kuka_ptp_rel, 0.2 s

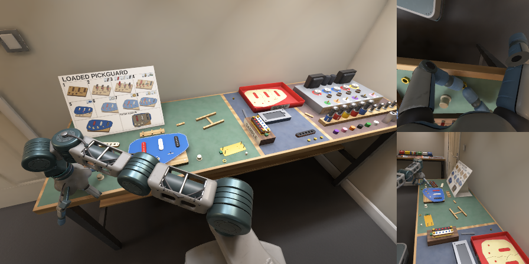R joints -22 -49 74 12 -45 98 54, 358 561 -10, 9 -5 -99, 47 88 0, 6, tips 0 -12 127, 119 0 142, 0 12 128, -124 0 138. Torso joints 441. Base. Head -3 44. Camera 22 159 618, 72 -3 -69, -5 -100 0

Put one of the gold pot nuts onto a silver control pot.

PTP_REL {A1 0.68, A2 0.02, A3 -4.79, A4 4.73, A5 -0.86, A6 -0.41, A7 -4.35}
GRIP(0.0)
